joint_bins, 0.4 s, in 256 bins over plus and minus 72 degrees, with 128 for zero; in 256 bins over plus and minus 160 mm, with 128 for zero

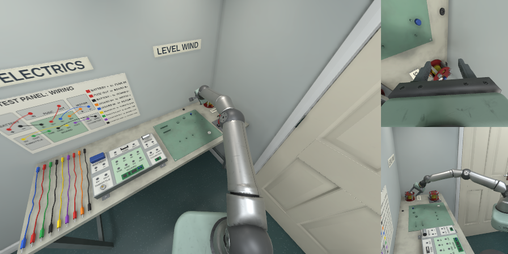R joints 3 69 32 42 -42 31 -98, 902 119 140, 68 12 -72, 58 51 64, 69. Torso joints 529. Head 2 45. Camera 13 153 719, 70 3 -71, 4 -100 0

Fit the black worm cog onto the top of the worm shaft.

119 135 129 118 112 118 88 159 128 128 128
